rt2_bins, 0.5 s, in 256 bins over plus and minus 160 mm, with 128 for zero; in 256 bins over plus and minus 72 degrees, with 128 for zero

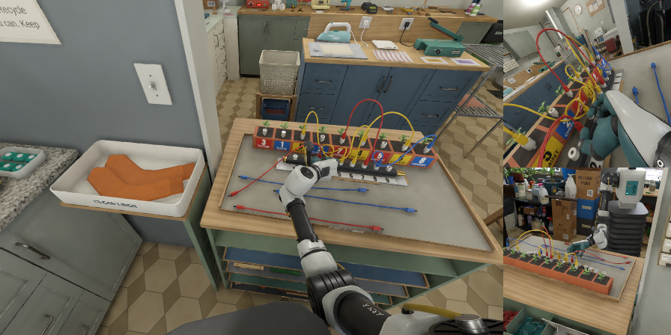R 603 -403 84, 86 -25 -45, -27 -96 2, 12, tips 17 28 107, 17 65 108, 7 44 74, -10 40 66, -21 39 59. Base. Head -12 45. Camera 81 -20 644, 68 -14 -72, -21 -98 0

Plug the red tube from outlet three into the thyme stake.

0 75 166 142 123 145 172 226 128 128 128 128 128 128 128 128 128 128 128 128 128 128 129 128 128 128 128 128
